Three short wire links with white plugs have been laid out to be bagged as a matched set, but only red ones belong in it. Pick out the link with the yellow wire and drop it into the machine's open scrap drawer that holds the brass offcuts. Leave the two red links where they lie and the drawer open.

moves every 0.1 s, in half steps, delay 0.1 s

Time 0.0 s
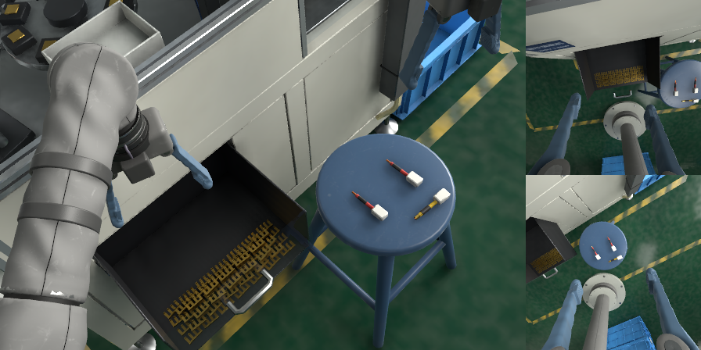C558 R551652386500600500592500540124e626589349 L442664342500600500592500540124e437609259

hold
R501508497500494500500
R503520497500488500491
R506538493499476498500
R509556490501464497485
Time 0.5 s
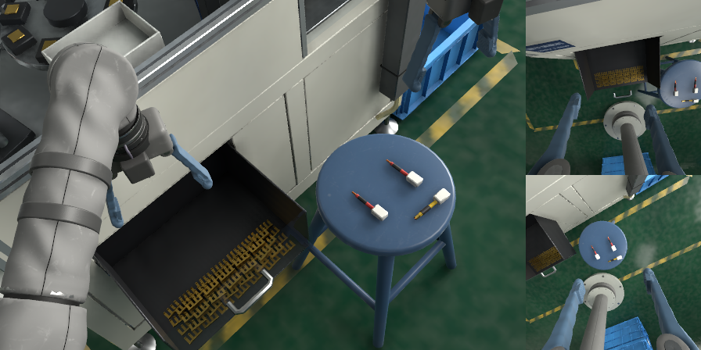C558 R551654386500600500590500543115e626589349 L442664342500600500592500540124e437609259

R512568486501456497500
R513574486501452497484
R513576486501452497500
R513578486501450497484
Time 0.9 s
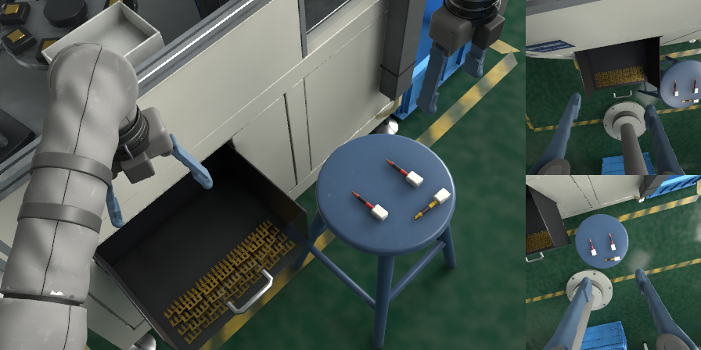C558 R553665384502600500577499564085e626595346 L442664342500600500592500540124e437609259

R513580486501450497500
R512580488503450497485
R512580488503450497500
R512578488501450497491
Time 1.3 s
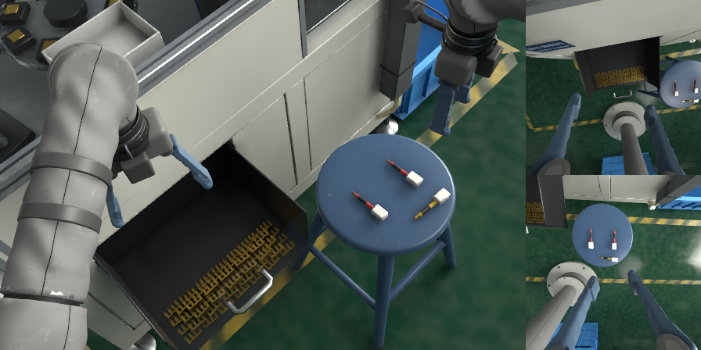C558 R555678382503600502555497583057e626601343 L442664342500600500592500540124e437609259

R512578488501450497500
R511578489501450497500
R511580489501450497500
R511578491504450498500
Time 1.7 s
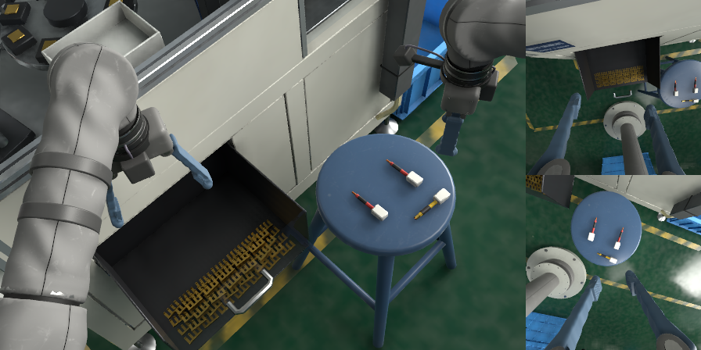C558 R557692380504600503529496596049e625607339 L442664342500600500592500540124e437609259

R511580491504450498500
R511578491502450499500
R509580492501450497500
R510578493501450497500
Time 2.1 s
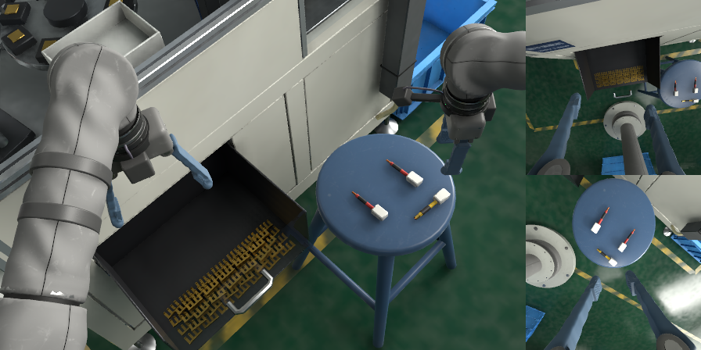C558 R558705378504600505501495600049e624611336 L442664342500600500592500540124e437609259

R510580493503450497500
R508580494503450497500
R507580497503450497500
R507580497501450497500
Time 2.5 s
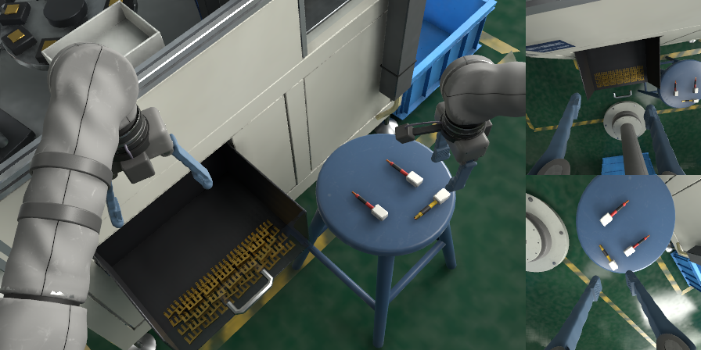C558 R560718377505600507472495596049e621616333 L442664342500600500592500540124e437609259

R506576499501452497500
R505568502502454499500
R503556503502462499500
R503544503502472499500
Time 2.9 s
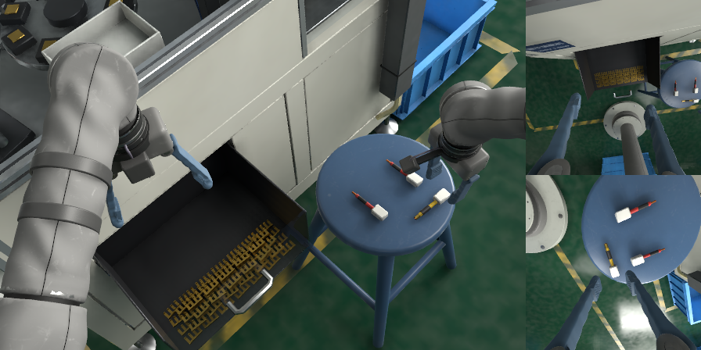C558 R561730377504600508447495585049e615619330 L442664342500600500592500540124e437609259

R501528502502482499500
hold
hold
R500502500
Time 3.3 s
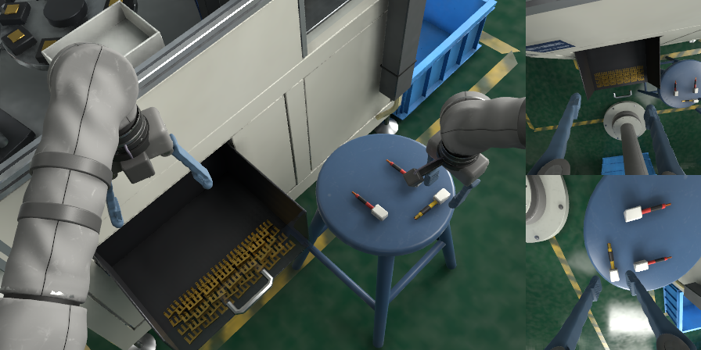C558 R561735377504600509439495579049e611621329 L442664342500600500592500540124e437609259

hold
hold
R504520505
R506540508
R506550508
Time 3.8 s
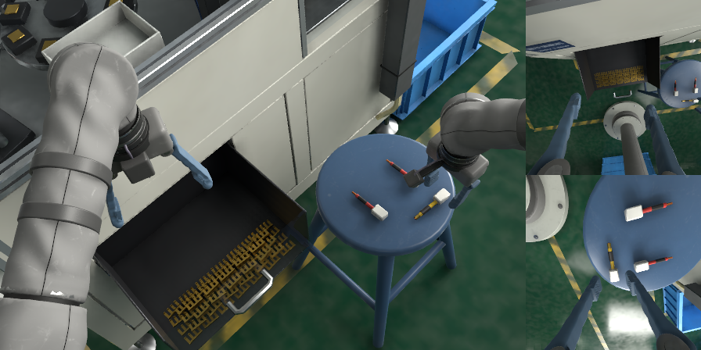C558 R562737378504600509439495579049e610621329 L442664342500600500592500540124e437609259

R503548507
R502532506
hold
hold
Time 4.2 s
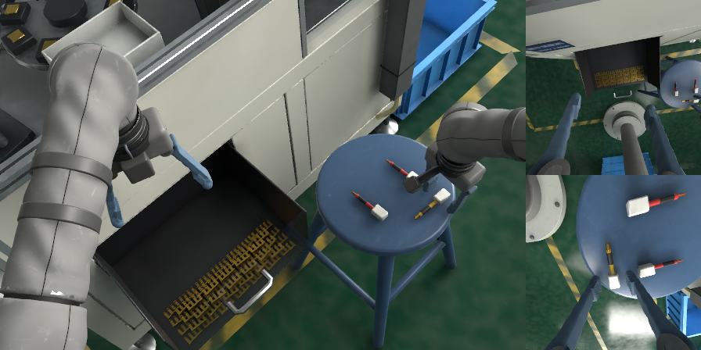C558 R562744379504600509439495579049e600623326 L442664342500600500592500540124e437609259

R500502500502500499460
R500500500502500499460
R500500500500500500460
hold
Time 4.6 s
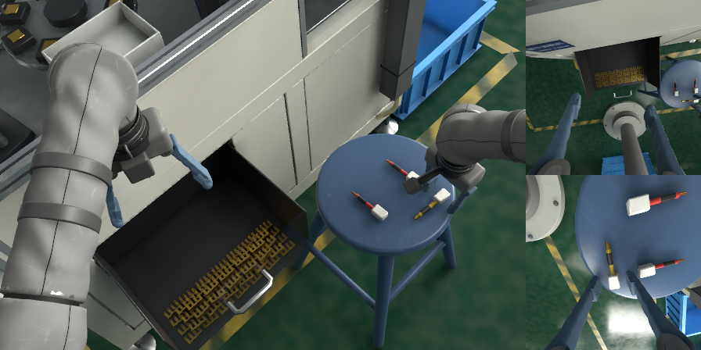C558 R562744379504599510439495579047e599623325 L442664342500600500592500540124e437609259

R500500500500500500462
hold
hold
hold
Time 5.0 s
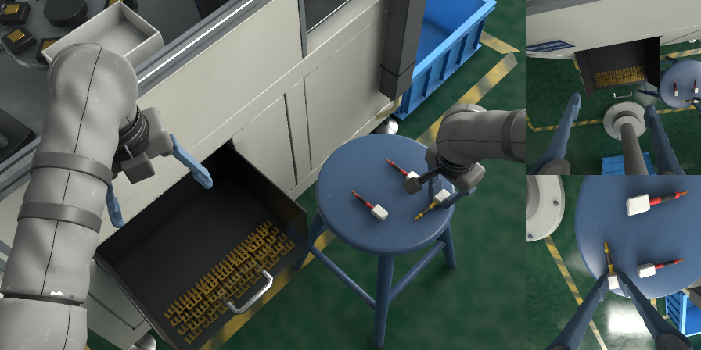C558 R562744379504599510439495579018e600623325 L442664342500600500592500540124e437609259

R497478499
R493450499
R481416497500504504500
R465392495499508507500e585466536
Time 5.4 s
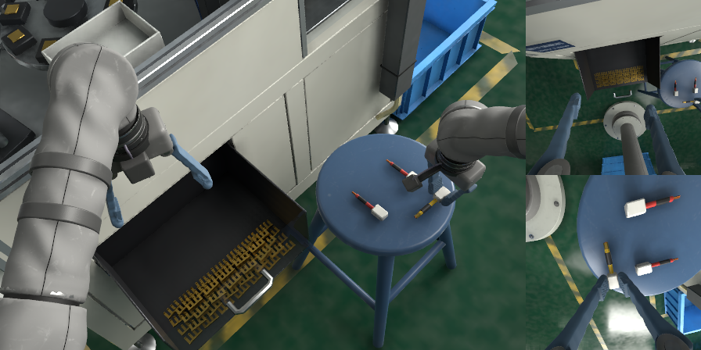C558 R561740379504599510439494579018e604623327 L442664342500600500592500540124e437609259

R442384492498514516500
R419390489499520522500
R403406487497526529500
R392422487497530534500
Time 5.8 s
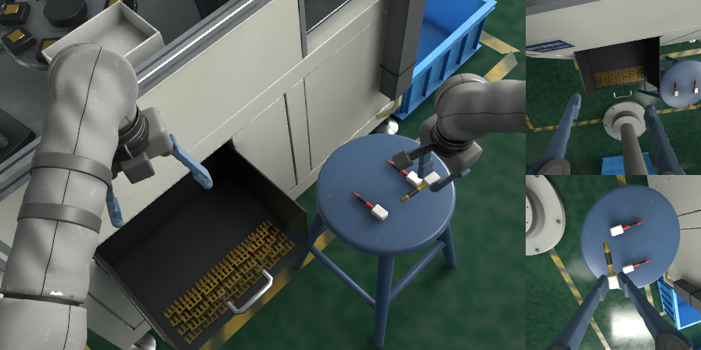C558 R552722378495599511447489584018e617618332 L442664342500600500592500540124e437609259

R388436487499534538500
R383448487499534538500
R381456485499534539500
R379462486499534539500
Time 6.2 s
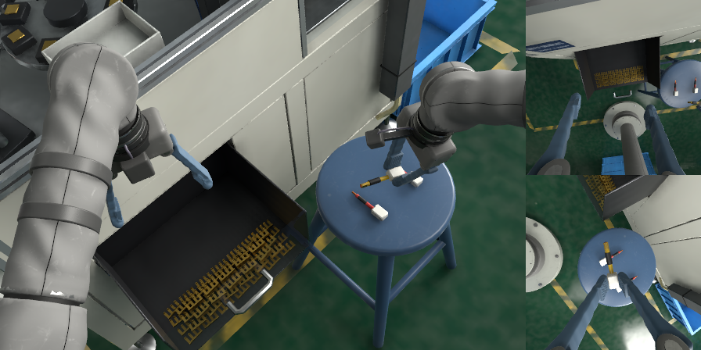C558 R533711376478597512467481592018e617617332 L442664342500600500592500540124e437609259

R377466487499534539500
R376472485500534537500
R375476488500534537500
R375482486501534539500
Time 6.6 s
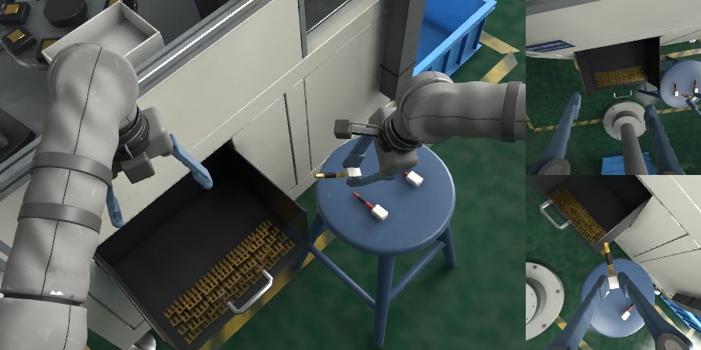C558 R513706373461590518490477597018e612621329 L442664342500600500592500540124e437609259

R370488486500532537500
R365492484501530534500
R360500483501526528500
R358506482502520521500
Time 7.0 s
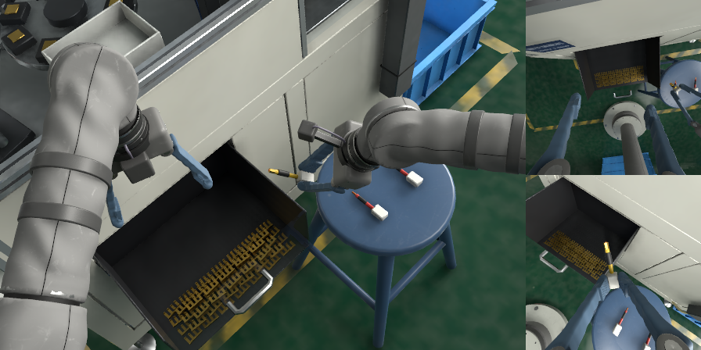C558 R491704371447581526512477597018e600626322 L442664342500600500592500540124e437609259

R367514483
R380516484502506506500
R408518487
R433514490
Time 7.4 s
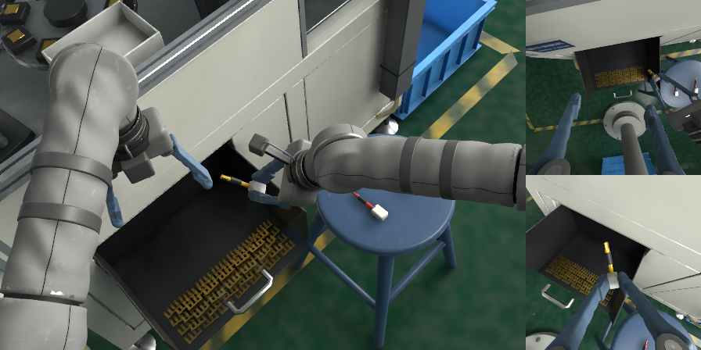C558 R469706369443577530521478595018e579625316 L442664342500600500592500540124e437609259

R461510495
hold
hold
hold
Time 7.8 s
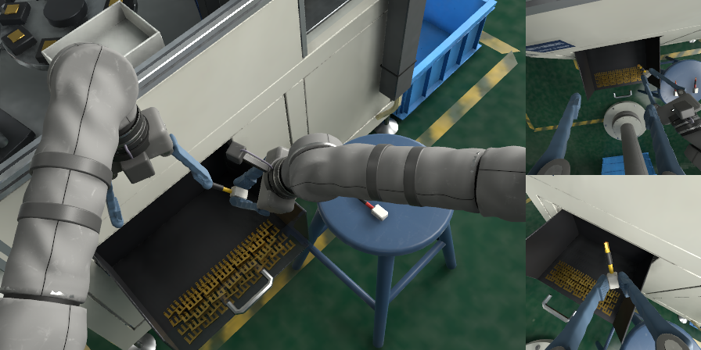C558 R463707368443577530521478595018e566620313 L442664342500600500592500540124e437609259

hold
R500500500500500500540
R500500500500500500540
R500500500500500500540
R500500500500500500540
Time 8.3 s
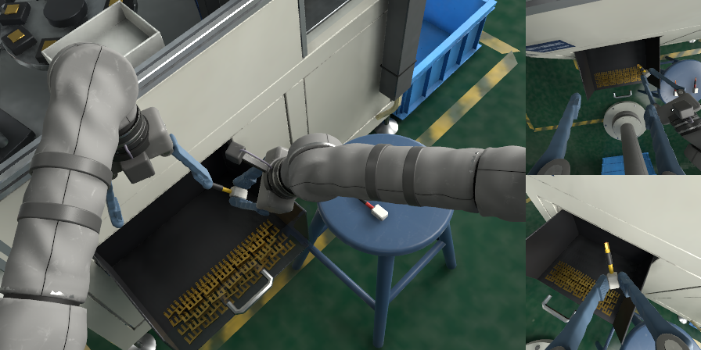C558 R463707368443577530521477595028e565619313 L442664342500600500592500540124e437609259

hold
hold
R502498499
R507486495
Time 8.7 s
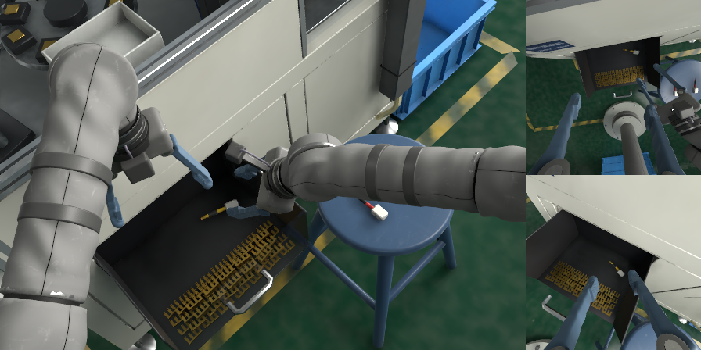C558 R463707368443577530521477595060e565619313 L442664342500600500592500540124e437609259

R514468492
R521444489
R531426485e587530520
R533418486
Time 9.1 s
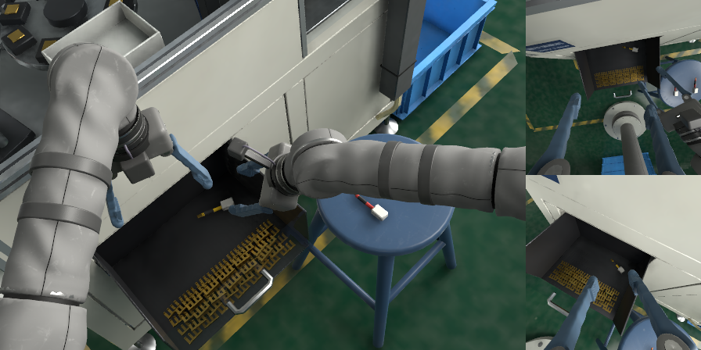C558 R465701366444577531521477595060e572623314 L442664342500600500592500540124e437609259

R532424484
R525438487
R519454490
R510474493
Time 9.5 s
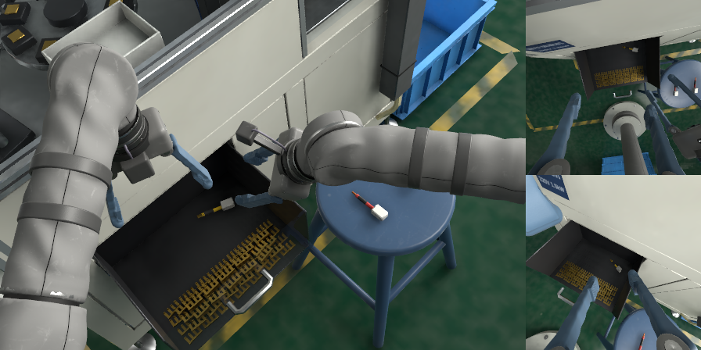C558 R470689364443577531521477595060e584626317 L442664342500600500592500540124e437609259

R506486498
hold
hold
R500500500
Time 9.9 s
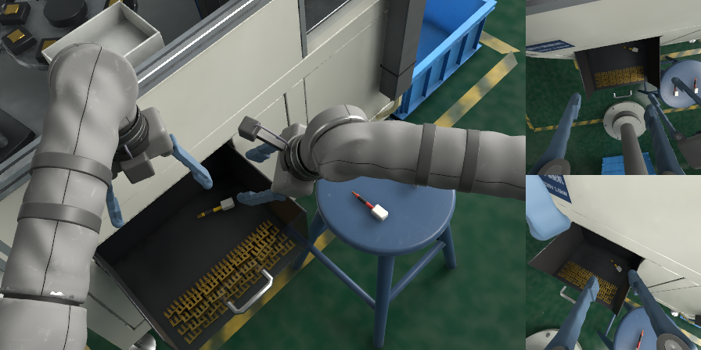C558 R471687363443577531521477595060e586627317 L442664342500600500592500540124e437609259

hold
hold
hold
hold
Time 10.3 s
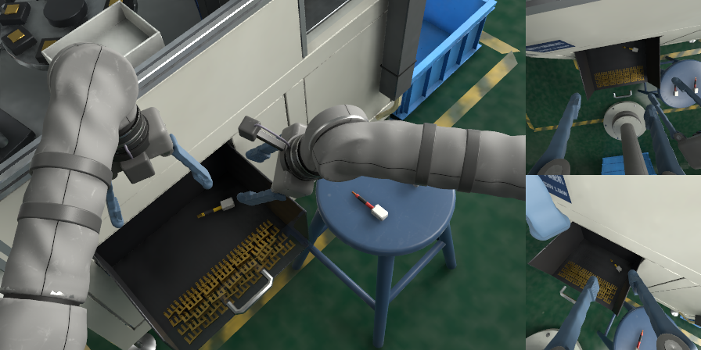C558 R471687363443577530521477595060e586627317 L442664342500600500592500540124e437609259

hold
hold
hold
hold
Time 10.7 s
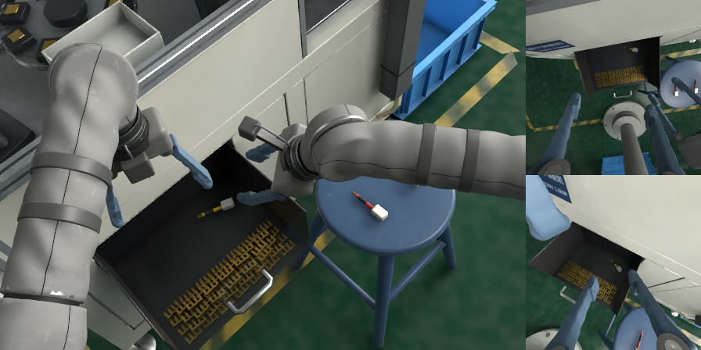C558 R471687363443577530521477595060e586627317 L442664342500600500592500540124e437609259

done
